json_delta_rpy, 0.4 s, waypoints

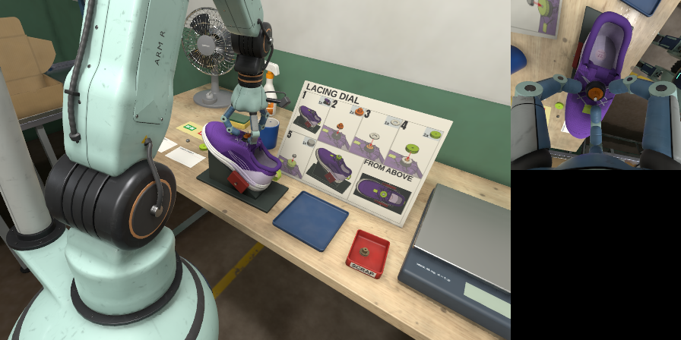R 409 99 173, 1 0 -100, -99 13 -1, 44, tips 0 -31 132, 25 14 132, -26 15 132. Base. Camera -149 -314 572, 67 45 -59, 60 -80 6

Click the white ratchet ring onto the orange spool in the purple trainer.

{"arm": {"position": {"x": 0.0, "y": 0.0, "z": 5.1}, "rotation": {"roll": -0.4, "pitch": 0.4, "yaw": -0.3}, "grip": 0.29, "thumb": {"thumb_x": 0.0, "thumb_y": 1.9, "thumb_z": -0.2}, "index": {"index_x": -1.3, "index_y": -1.1, "index_z": -0.5}, "middle": {"middle_x": 2.5, "middle_y": -1.1, "middle_z": -0.2}}, "base": {"forward": 0.2, "left": 0.2, "turn_left": 0.0}}
